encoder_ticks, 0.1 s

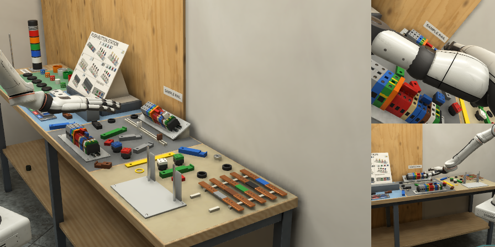R joints -26 7 128 -108 48 114, 632 113 861, 36 -15 -92, 85 -35 39, 136, tips 175 16 52, 38 203 138, 6 218 145, -25 205 138, -56 173 122. Torso joints 379. Base. Camera -608 -1182 1532, 77 53 -34, 56 -83 0
1748,2131,3508,824,2589,3346,136,175,16,52,38,203,138,6,218,145,-25,205,138,-56,173,122,379,0,0,2048

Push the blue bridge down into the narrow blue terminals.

1753,2174,3517,721,2615,3444,136,174,1,44,38,204,138,6,218,145,-25,205,138,-56,173,122,379,0,0,2048
